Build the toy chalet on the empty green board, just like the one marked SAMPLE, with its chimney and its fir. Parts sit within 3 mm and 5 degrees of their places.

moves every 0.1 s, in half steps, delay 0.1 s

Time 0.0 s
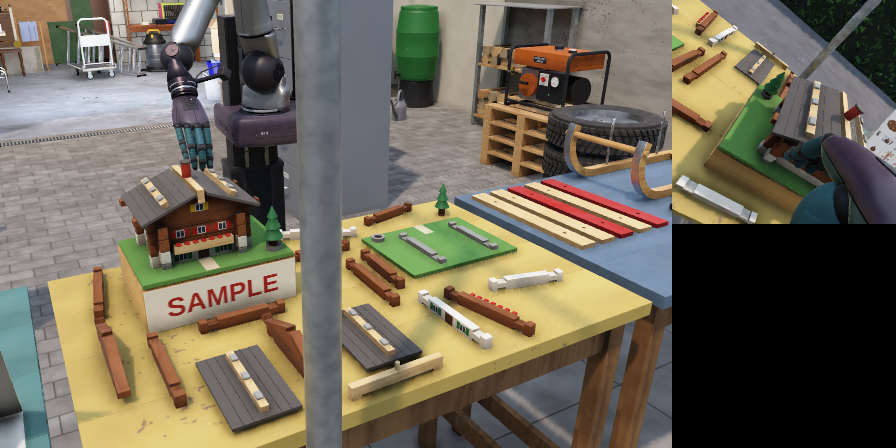C522 R423596589500600500539500408096t515488623i521606624m504606625r487607622l472604602e441476657

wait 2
Ri501500500r500489501l500498501
Ri502500500m501500500r500458494l502476507
Rm502500500r502436467l506446496
Rm502500500r503447447l507438468
Ri501500500r502475452l504461454
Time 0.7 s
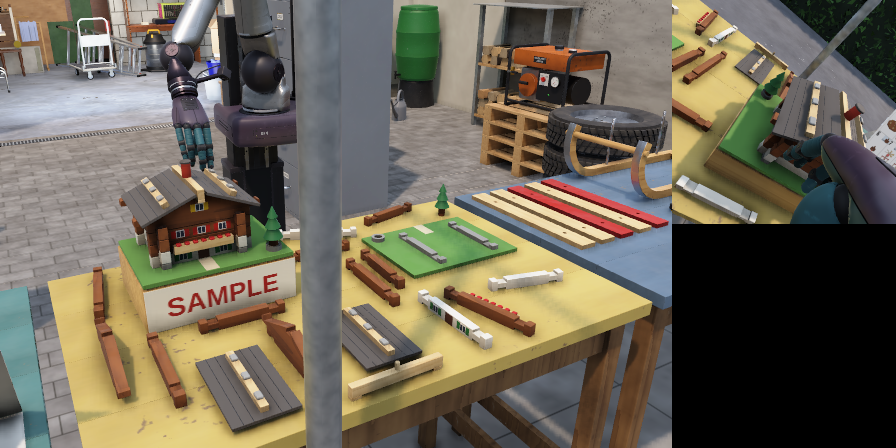C522 R423596589500600500539500408096t515488623i523605624m505606625r488552605l476565606e441476657

Rl501487464
Rl501500483
Rt500501500i500499500m500499500r500500498l501500495
R500494502t500512501i500485501m500488500l501500496
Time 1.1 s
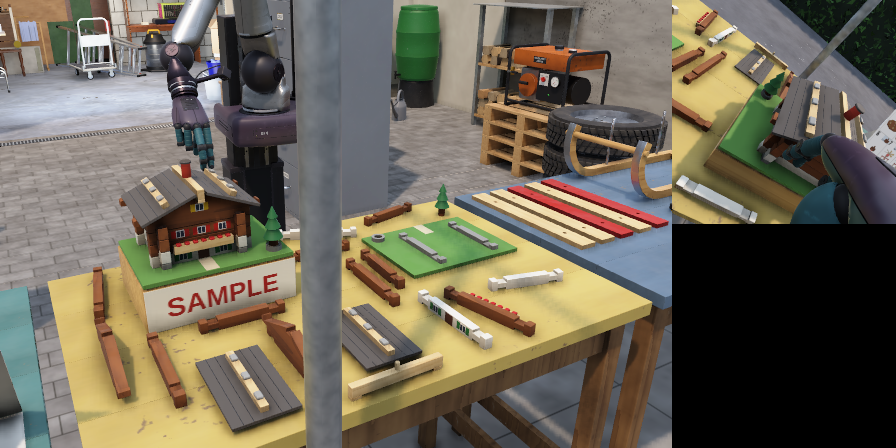C522 R423596589500600500539500408096t515488623i524605624m506606625r490540567l479539562e441476657

R500486502
R506480502t500514501i500487500m500488500
R514480504500502500500t500512500i500489500m500488500
R534486510502504500500t500513500i500488500m500488500
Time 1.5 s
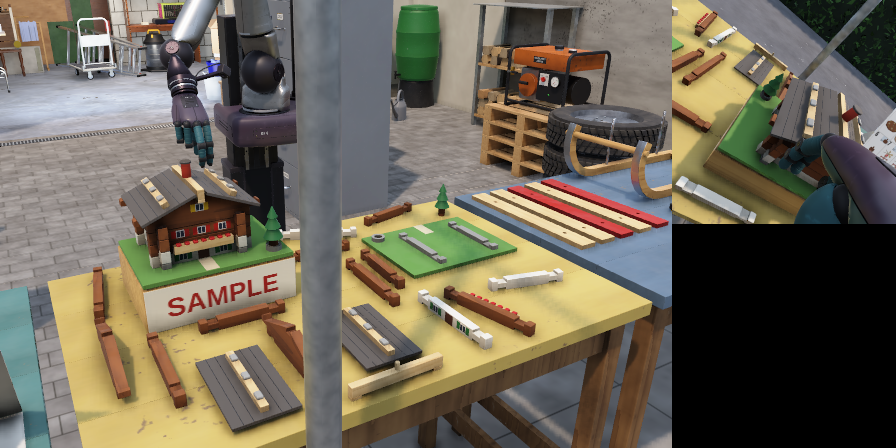C522 R424594589500600500539500408071t515503624i524588625m506591625r490540566l479539559e443475660

R558496518504508502500t500513500i500488500m500488500
R584512524506512502500t500510500i500495500m500489500
R602530528508514502500t500503500i500496500m500495500
R606544530508516502500t500502500m500496500
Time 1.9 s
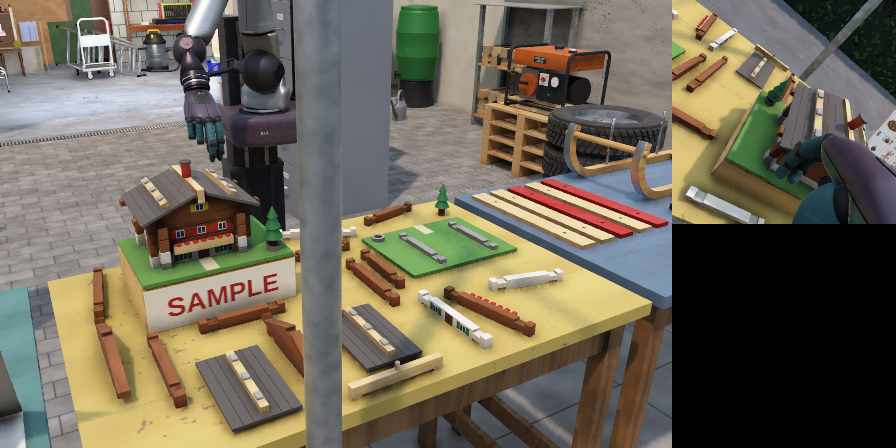C522 R434594591499600502534503406047t515516624i524578625m506578625r490540566l479539559e447474666

R598552528508514502500t500502500i500497500
R588556526506514502500t500502500i500499500
R574552522506510502500t500509499i500495499m500495499r500501498l500500499
R562546522506508502500t500501500i500501500m500499500r500501500l501500500
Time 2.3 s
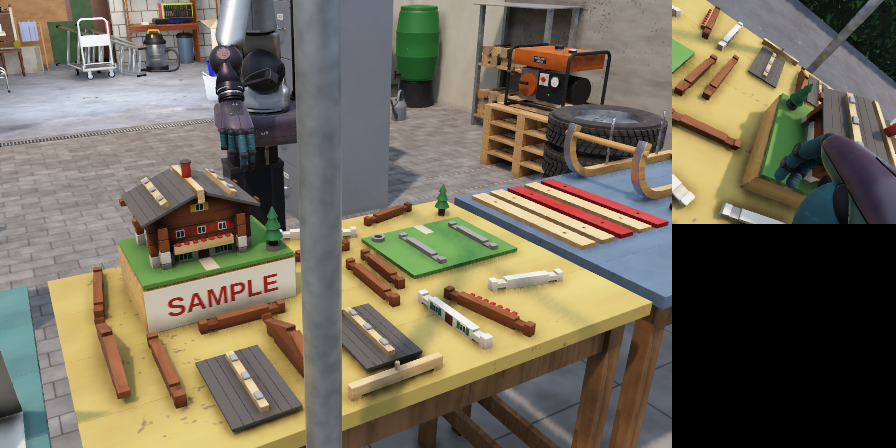C522 R452604596498600507526507404041t515519624i524575625m506576625r490540566l479539559e448475662

R554540518506508502500t500499500i500501500
R550538518504508500500r500500501l500500501
R554540518504508500500
R560544518504510500500
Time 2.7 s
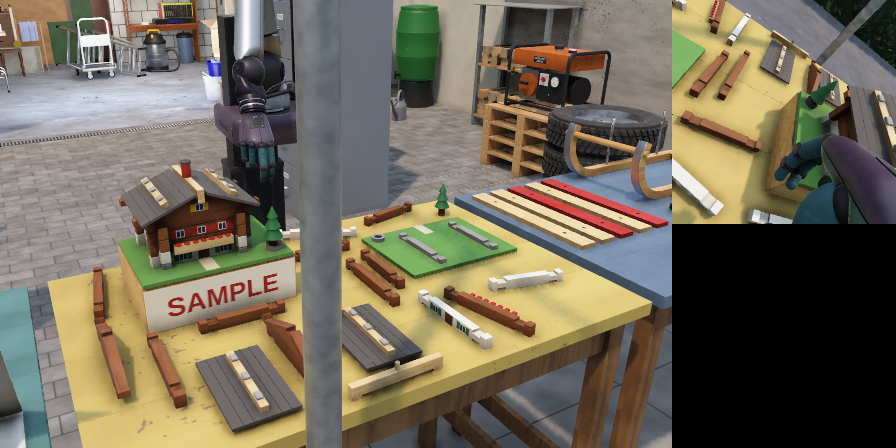C522 R460610598498599510522510403042t515518624i524575625m506575625r490540566l479539560e452476655

R566548518504510502500e586520450
R578556522506512502500e606530448
R588566526506514502500e628542449
R590576526506514502500
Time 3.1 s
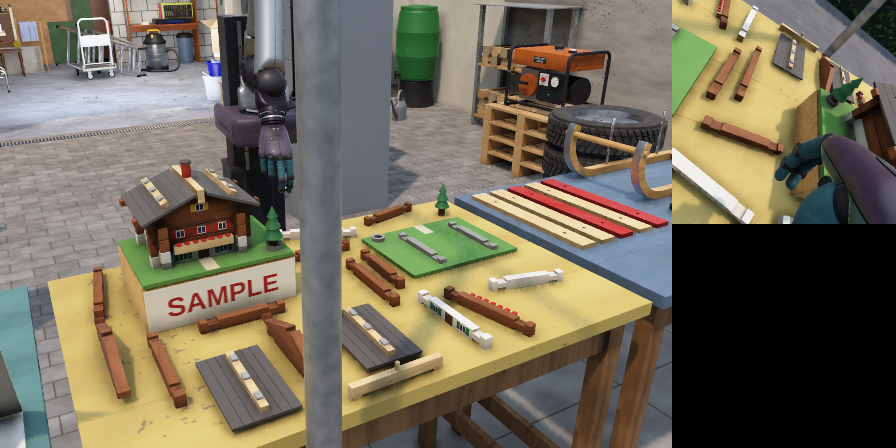C522 R474620602498599514515514402042t515518624i524575625m506575625r490540566l478539560e468480646

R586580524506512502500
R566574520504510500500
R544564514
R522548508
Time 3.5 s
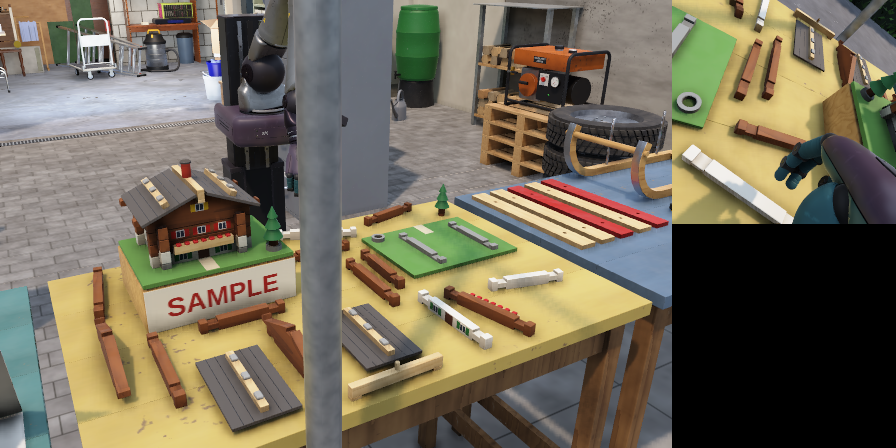C522 R486631605498599517510517402042t515518624i524575625m506575625r490540566l478539560e488491639

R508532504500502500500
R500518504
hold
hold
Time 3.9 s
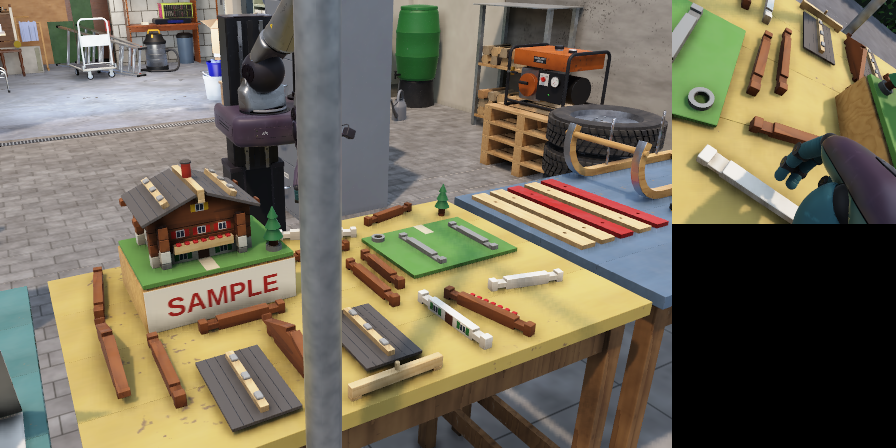C522 R488637605498599517508517402042t515518624i524575625m506575625r490540566l478539560e492495635

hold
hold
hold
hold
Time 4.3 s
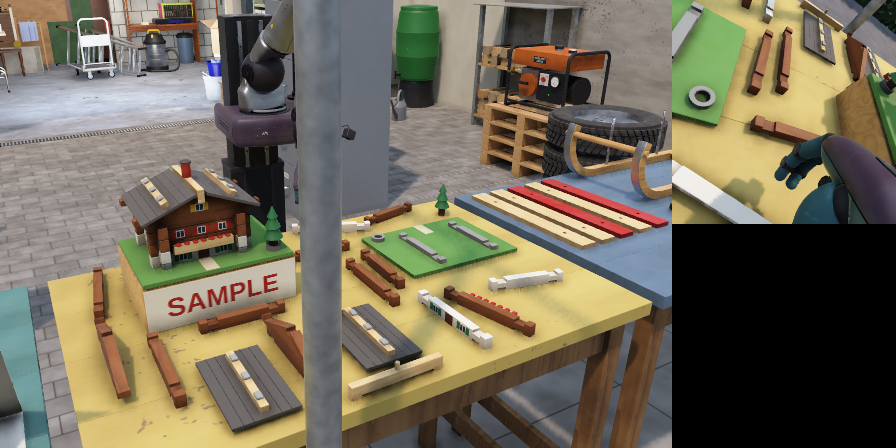C522 R488637606498599517508517402042t515518624i524575625m506575625r490540566l478539560e493495635

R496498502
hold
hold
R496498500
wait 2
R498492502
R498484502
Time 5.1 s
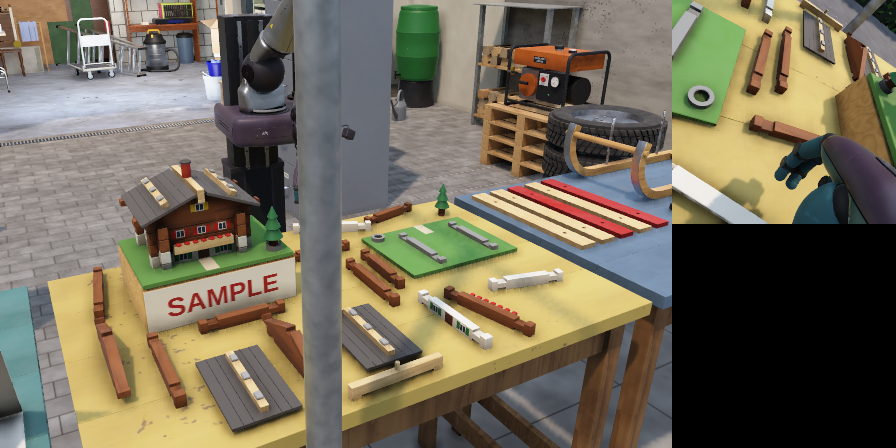C522 R487636605498599517508517402042t515518624i524575625m506575625r490540566l478539560e492494636

R506482508
R516484516
R534490528
R546496536
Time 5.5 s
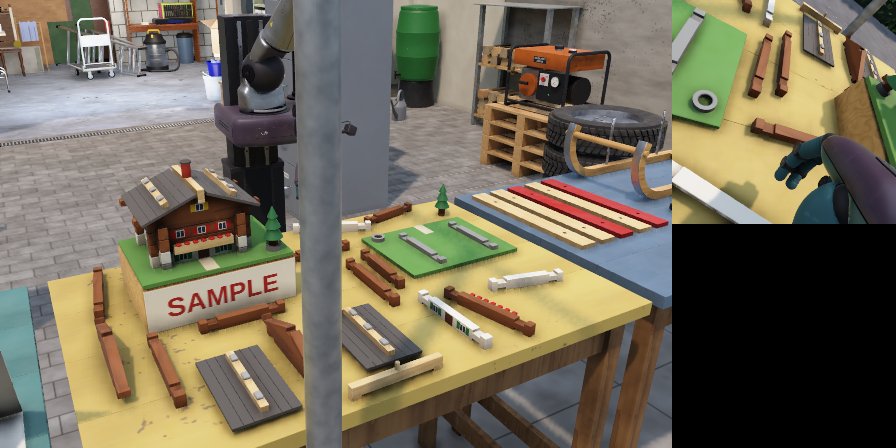C522 R491634608498599517508517402042t515518624i524575625m506575625r490540566l478539560e493492641

R544502534
R534508526
R516512516
R506514508
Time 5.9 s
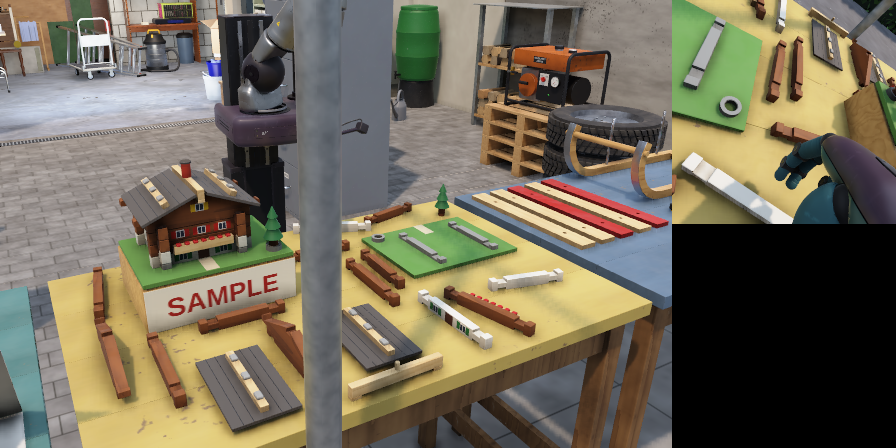C522 R497635612498599517508517402042t515518624i524575625m506575625r490540566l478539560e499493647

hold
hold
R498502500
hold
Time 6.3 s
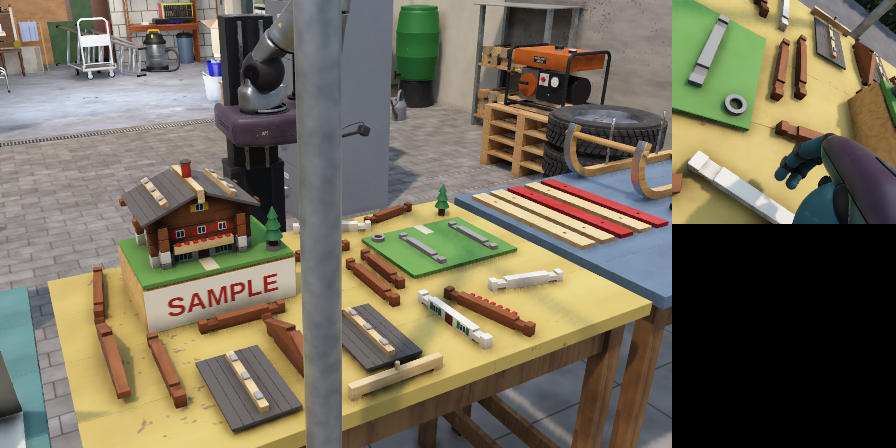C522 R497636612498599517508517402042t515518624i524575625m506575625r490540566l478539560e500495646

hold
hold
R498512502500502498500t500506500i500495500m500495500
R498524502
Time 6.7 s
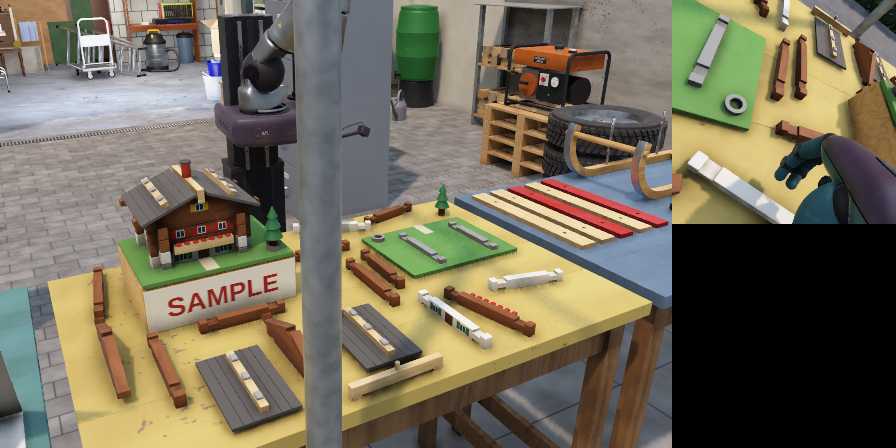C522 R497637612498599517508517402041t515518624i524575625m506574625r490540566l478539560e500495645

R498536500m500495500
R498538500t500504500i500495500m500495500
R498536500t500504500m500495500
R496532502t500504500i500495500m500495500
